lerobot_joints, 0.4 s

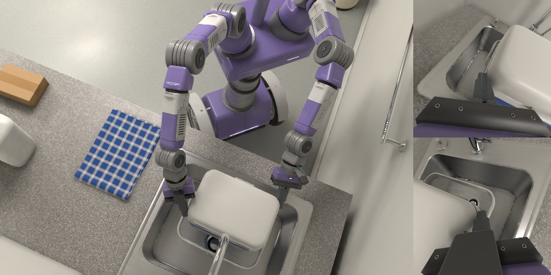R joints 42 41 5 71 12 26 -39, 579 -539 250, 61 -3 -80, -22 -97 -13, 0. L joints -23 77 13 56 -77 14 -121, 669 -233 244, 64 -46 -61, -48 -86 14, 0. Torso joints 274. Camera 766 -605 1488, -30 17 -94, 37 93 5
{"right_j1.pos": 41.7, "right_j2.pos": 41.3, "right_j3.pos": 5.2, "right_j4.pos": 71.1, "right_j5.pos": 11.8, "right_j6.pos": 26.4, "right_j7.pos": -39.4, "right_grip.pos": 0, "left_j1.pos": -22.9, "left_j2.pos": 76.9, "left_j3.pos": 13.2, "left_j4.pos": 56.2, "left_j5.pos": -77.3, "left_j6.pos": 14.4, "left_j7.pos": -120.7, "left_grip.pos": 0, "t1.pos": 273.7}

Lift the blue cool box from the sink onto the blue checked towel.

{"right_j1.pos": 38.0, "right_j2.pos": 33.0, "right_j3.pos": 3.8, "right_j4.pos": 71.0, "right_j5.pos": 10.6, "right_j6.pos": 34.7, "right_j7.pos": -34.9, "right_grip.pos": 0, "left_j1.pos": -21.4, "left_j2.pos": 68.8, "left_j3.pos": 22.3, "left_j4.pos": 59.1, "left_j5.pos": -71.1, "left_j6.pos": 21.2, "left_j7.pos": -131.2, "left_grip.pos": 0, "t1.pos": 274.0}
